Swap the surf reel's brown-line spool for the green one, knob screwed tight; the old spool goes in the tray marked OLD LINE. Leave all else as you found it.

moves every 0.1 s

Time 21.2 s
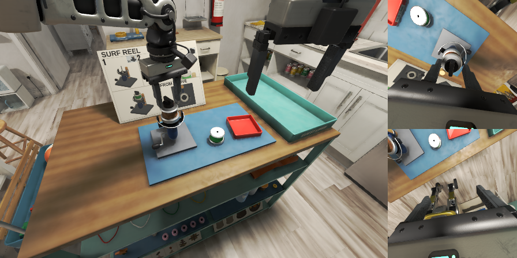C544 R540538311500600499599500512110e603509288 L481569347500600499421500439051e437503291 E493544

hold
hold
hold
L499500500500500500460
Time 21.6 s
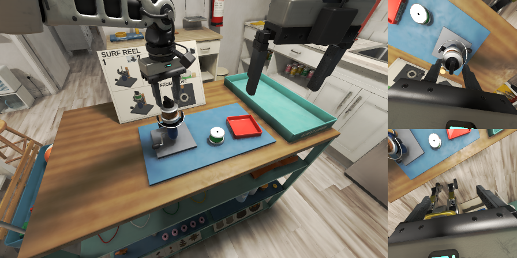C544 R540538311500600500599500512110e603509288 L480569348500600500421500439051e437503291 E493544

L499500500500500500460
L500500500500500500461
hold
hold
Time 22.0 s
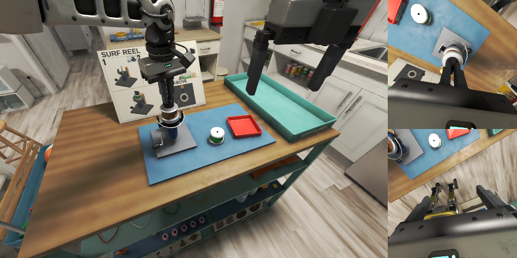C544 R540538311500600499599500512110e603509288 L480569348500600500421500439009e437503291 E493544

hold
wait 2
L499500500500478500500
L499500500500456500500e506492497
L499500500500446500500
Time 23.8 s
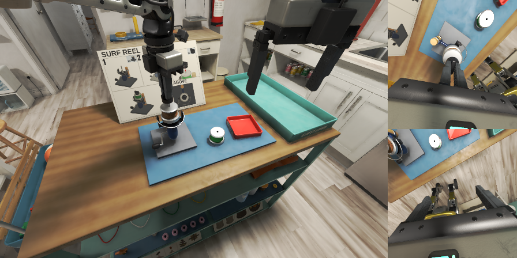C544 R539538312500600500599500512107e603509288 L480563348500600500565500424009e441496288 E493544

R479508512500500500495e485487507 L487484494
R467512520 L475488489
R459516525500500500495 L465493483
R455518527 L456495479
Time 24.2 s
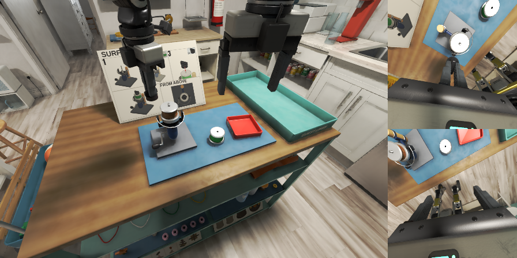C544 R524544321500600499599500512097e592505295 L468559342500600500565500424009e432490283 E493544

R455518528501500500495 L452495476
R455518528 L450494476
R455518527501500500495e454503517 L450494476
R454518527e452504514 L450495476
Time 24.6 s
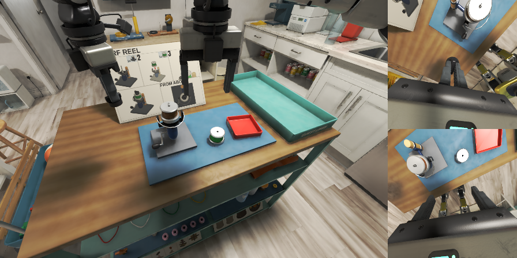C544 R505552333501600500599499512087e573507304 L446556332501600500565500424009e413485272 E493544

R454518528501500501496e450508512 L452495476e459504472
R456518528e449511508 L461496481e462512478
R458518526501500500497 L473497487e472513485
R465519522 L486498494e486508493
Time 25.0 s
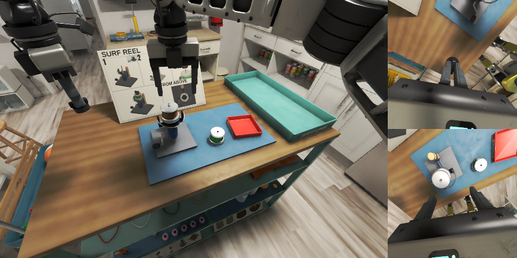C544 R486560344501600500599499512080e551511308 L431555324500600500565500424009e398488262 E493544

R474520516
R485522510 L500500500
R493522505
R497514502
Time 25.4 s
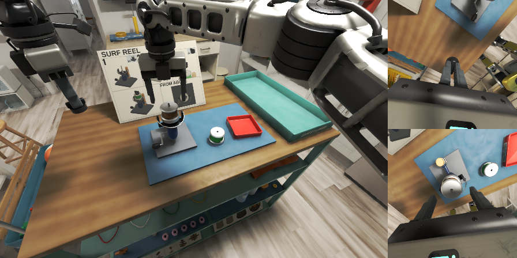C544 R481568348501600500599499512080e540517308 L431555324500600500565500424009e397489261 E493544

R499505501
hold
hold
hold
R500508501
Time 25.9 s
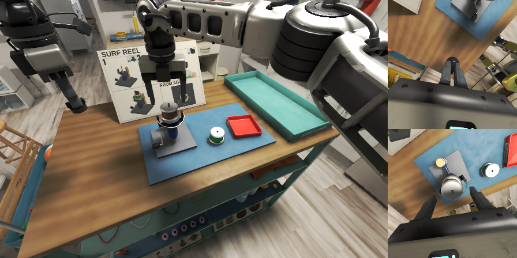C544 R480569348500600501599500512080e540517308 L431555324500600500565500424009e397489261 E493544

R500516501
R500520501
R500519501
R500512500
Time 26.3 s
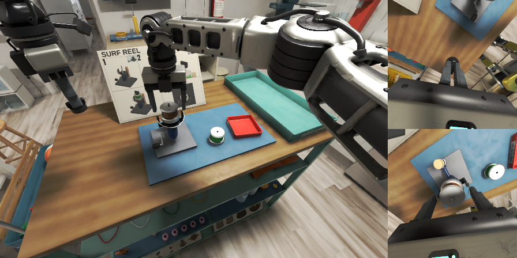C544 R480577348500600501599499512080e541521309 L431555324500600500565500424009e397489261 E493544

hold
hold
R500499500500500500460
R500499500500500500460
R500500500500500500460
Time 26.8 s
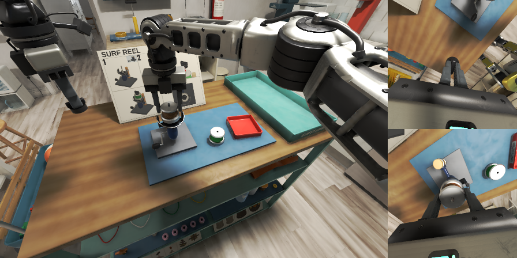C544 R480578348500600501599500512055e541522309 L431555324500600500565500424009e397489261 E493544

R500500500500500500490
R500500500500500500490
R500500500500500500490
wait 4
R500486500
R500471500
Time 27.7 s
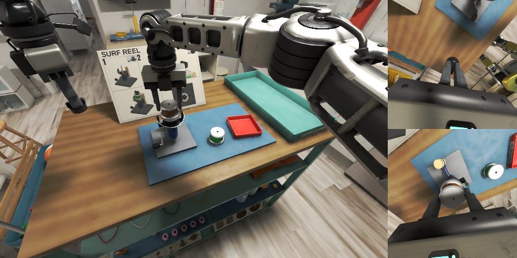C544 R480574348500600500599500512055e541521308 L431555324500600500565500424009e397489261 E493544

R499461500
R500461500
R506469502
R515479504
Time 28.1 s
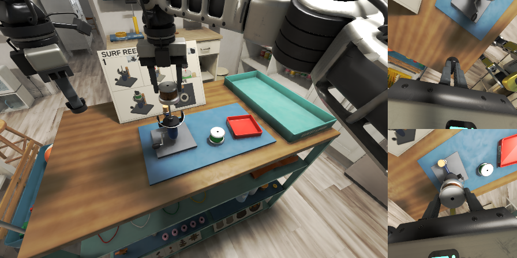C544 R482559349500600501599499512055e540513307 L431555324500600500565500424009e397489261 E493544

R527490507
R538498510
R547502513
R552502514
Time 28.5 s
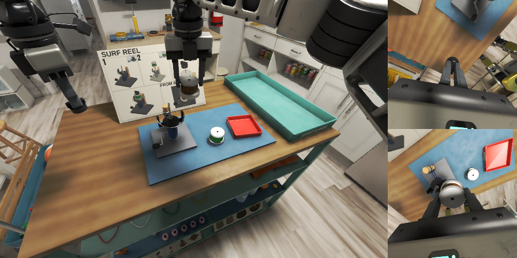C544 R499558354500600501599500512055e553512308 L431555324500600500565500424009e397489261 E493544

R554502514
R554502514
R553502514
R553503514
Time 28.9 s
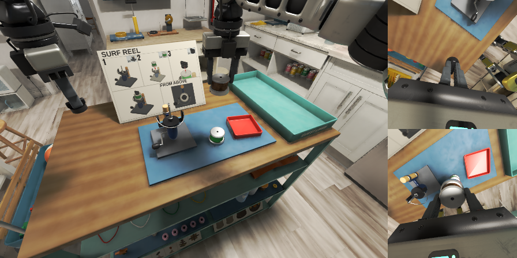C544 R523559360500600501599500512055e569514307 L431555324500600500565500424009e397489261 E493544

R553508514e528503494
R551514514e526505493
R545524513500500500500
R538534511
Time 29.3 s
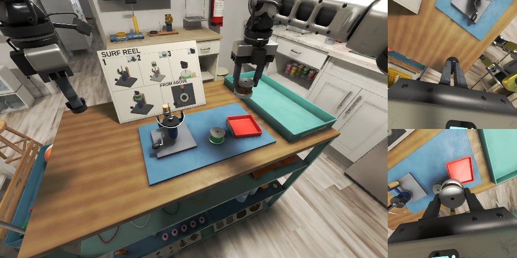C544 R544567365500600500599500512055e581517305 L431555324500600500565500424009e397489261 E493544

R528544508
R519550505
R510553502
R503551501
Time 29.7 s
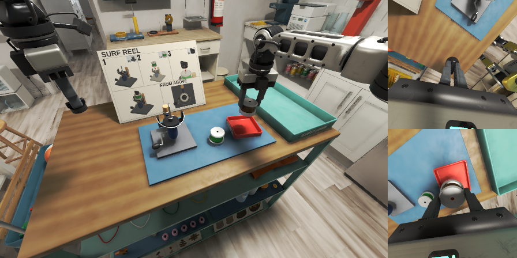C544 R551589367500600500599500512055e585527304 L431555324500600500565500424009e397489261 E493544

R500542500
R500530500
R500515500
hold
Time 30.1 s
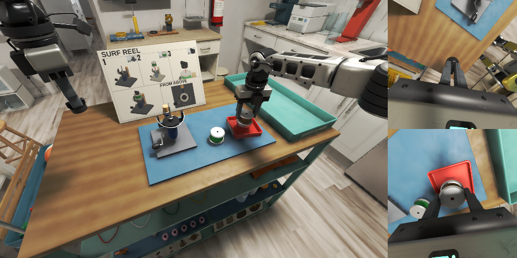C544 R551600367500600501599500512055e585533304 L431555324500600500565500424009e397489261 E493544

hold
hold
hold
R500506500
R500513500
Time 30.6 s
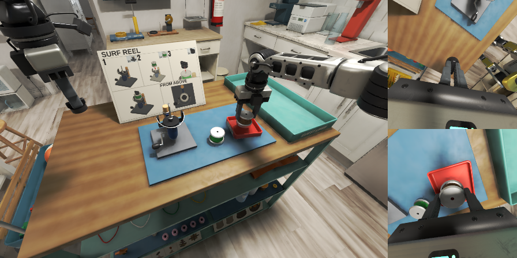C544 R551602367500600501599500512055e585534305 L431555324500600500565500424009e397489261 E493544

R500517500
R500517500
R500512500
R500507500
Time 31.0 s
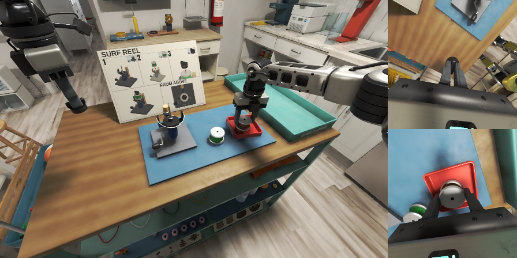C544 R551608368500600501599500512055e584537305 L431555324500600500565500424009e397489261 E493544

R500503500
hold
hold
R500501500500500501525
hold
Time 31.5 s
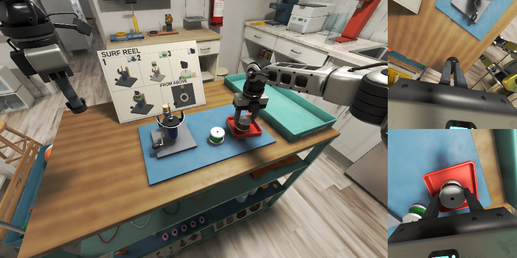C544 R551608368500600501599500512060e583537305 L431555324500600500565500424009e397489261 E493544

hold
R500500500500500500500
hold
hold
R500488500
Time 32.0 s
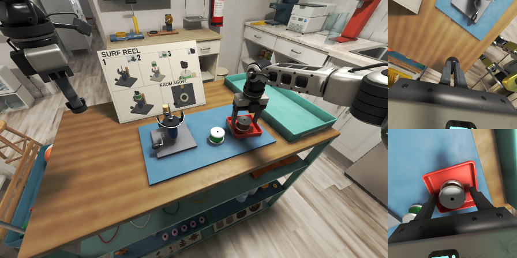C544 R551608367500600500599500512080e584538305 L431555324500600500565500424009e397489261 E493544

R499476500
R494470497
R487471492
R477480487e499486500
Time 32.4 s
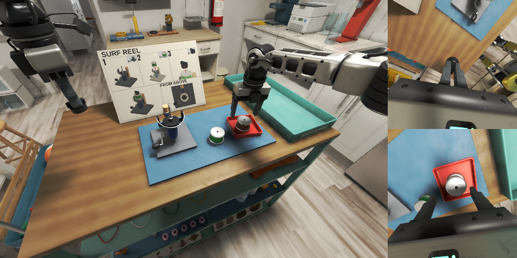C544 R547596365500600501599500512080e585532304 L431555324500600500565500424009e397489261 E493544

R468491481
R459498476
R456500475
R460502478
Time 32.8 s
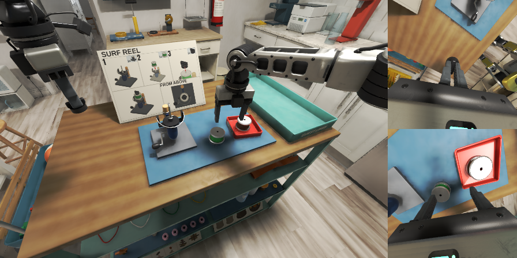C544 R532595356500600501599500512080e582529305 L431555324500600500565500424009e397489261 E493544

R469505482
R481511488
R490516494
R496512498
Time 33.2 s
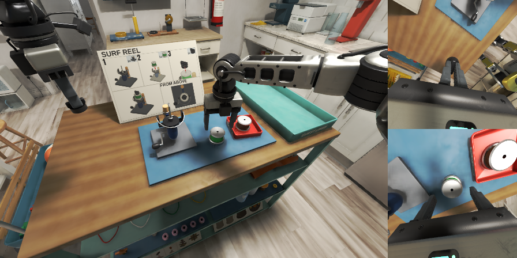C544 R522600351500600500599500512080e578531307 L431555324500600500565500424009e397489261 E493544

R499505500
hold
hold
hold
R500508501
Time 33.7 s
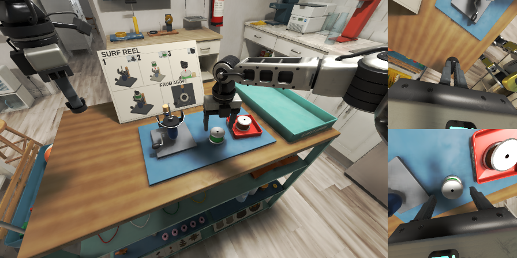C544 R522600351500600501599500512080e578532307 L431555324500600500565500424009e397489261 E493544

R500517502
R500521502
R500519501
R500512500
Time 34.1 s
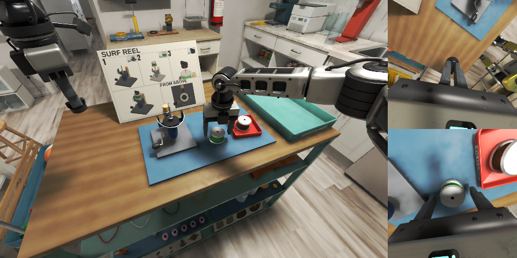C544 R522609351500600500599500512080e577536307 L431555324500600500565500424009e397489261 E493544

hold
hold
R501500500500500500460
R501500500500500500460
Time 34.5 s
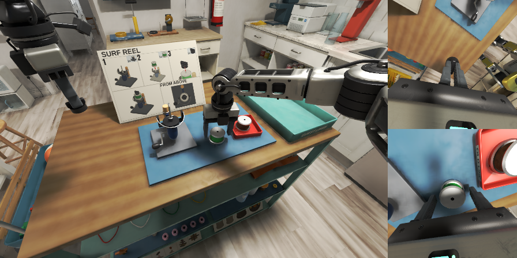C544 R522609352500600501599500512063e577536307 L431555324500600500565500424009e397489261 E493544

R500500500500500500460
R500500500500500500490
R500500500500500500490
R500500500500500500490
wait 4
R500489500
R500477500500501500500
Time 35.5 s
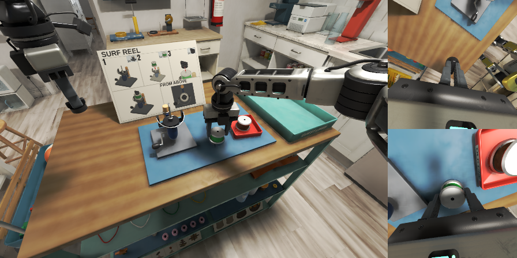C544 R522608351500600500599500512057e577536307 L431555324500600500565500424009e397489261 E493544

R500462500500505500500
R500453499500509500500
R499449499500512500500e501474499
R498449500499514500500e499474498
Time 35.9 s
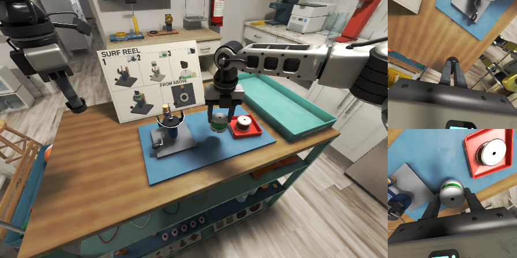C544 R522589351500600501600500500057e579526307 L431555324500600500565500424009e397489261 E493544

R493449500499515500500e493474499
R487451499500516500500
R477455498500518500500
R468461498500520500500
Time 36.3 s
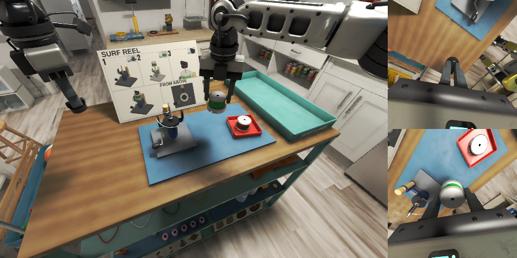C544 R516567351500600500597500475057e573516307 L431555324500600500565500424009e397489261 E493544

R460471497500521500500 L500500500
R454480497500521500500
R451489497500519500500
R451495497500518500500
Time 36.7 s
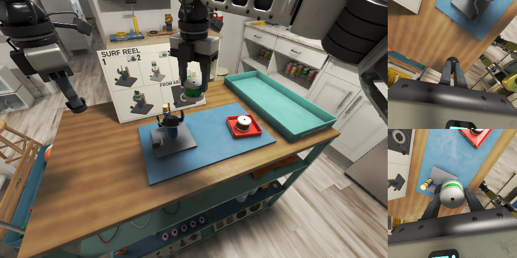C544 R497558350500600500585500447057e555511308 L431555324500600500565500424009e397489261 E493544

R456499497501515500500
R465502497501512500500
R477508499501508501500
R488513500500504501500
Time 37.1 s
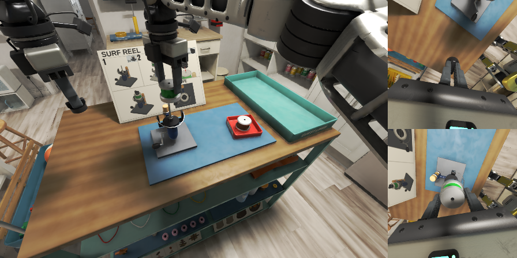C544 R482559349500600501573500432057e540512307 L431555324500600500565500424009e397489261 E493544

R495510500
hold
hold
hold
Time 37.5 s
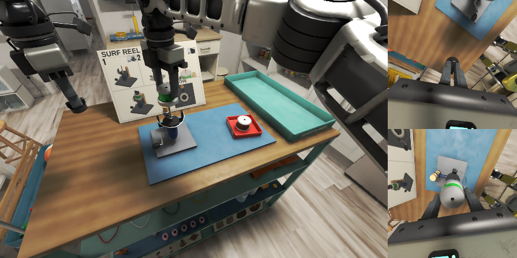C544 R480562349500600500572500431057e539513307 L431555324500600500565500424009e397489261 E493544

R501504500
R501508500
R500510500
R500509500
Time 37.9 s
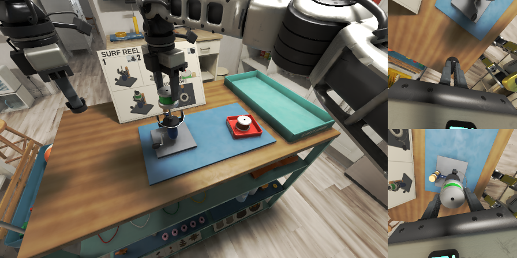C544 R481564349500600500572500431057e540515307 L431555324500600500565500424009e397489261 E493544

hold
hold
R500500500
hold
R500502500
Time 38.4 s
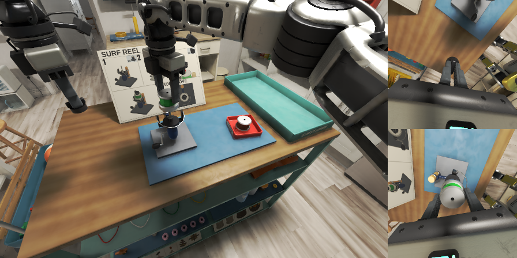C544 R481566349500600500572500431057e540515308 L431555324500600500565500424009e397489261 E493544

R500510500
R500519501
R500523501
R500522501
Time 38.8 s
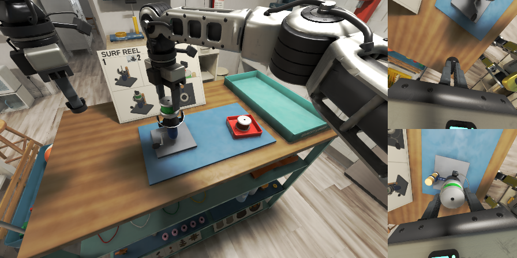C544 R481574349500600500573500431057e540519308 L431555324500600500565500424009e397489261 E493544

R500517501
R500511500
R500506500
hold
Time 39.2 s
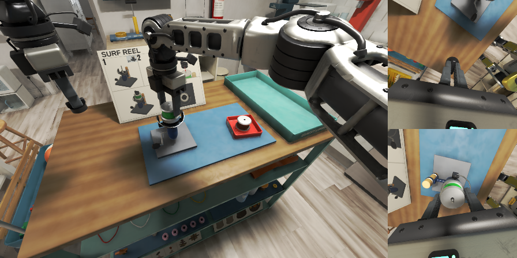C544 R481578349500600500572500431057e541521309 L431555324500600500565500424009e397489262 E493544

hold
R500502501500500500523
hold
hold
hold
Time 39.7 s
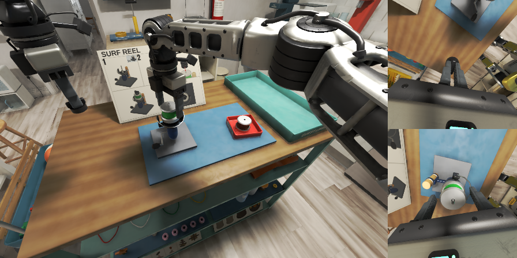C544 R481578349500600500572500431080e541521309 L431555324500600500565500424009e397489261 E493544

hold
hold
hold
R500482500
R501466499 L502500501
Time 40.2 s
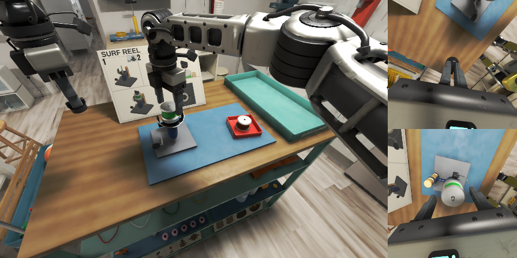C544 R481573349500600501572501431080e541520309 L431555324500600500565500424009e397489261 E493544

R506464498 L509500504
R514473498 L519502509
R526482498e527486500 L532503516
R538489497e538488501 L541504520
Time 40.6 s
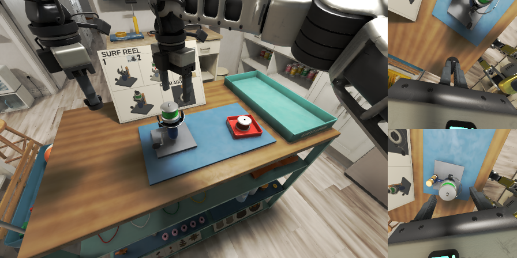C544 R489562348500600501572501431080e547513308 L441555329500600500565500424009e403488267 E493544

R548491496 L545504522
R553491495 L545505522
R555491495 L545505522
R556491495 L545504521
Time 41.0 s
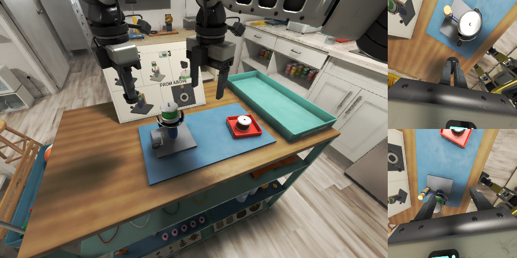C544 R512558346499600501572501431080e569510306 L461558339500600499565500424009e418490279 E493544

R556490494 L544504521
R553490494 L542505520
R543492496 L534507517
R530495497 L526509513
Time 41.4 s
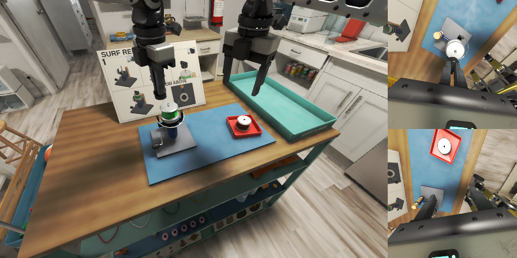C544 R532555344499600501572501431080e588511300 L477560347500600499565500424009e435496288 E493544

R515498499 L515514508
R505499500 L507516504
L501511501
L500504500
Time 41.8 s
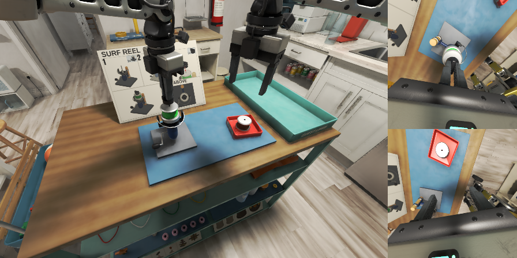C544 R535554343500600500572501431080e591511298 L481565348500600500565500424009e439499290 E493544

hold
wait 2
L500504500
L500507500
L499508500
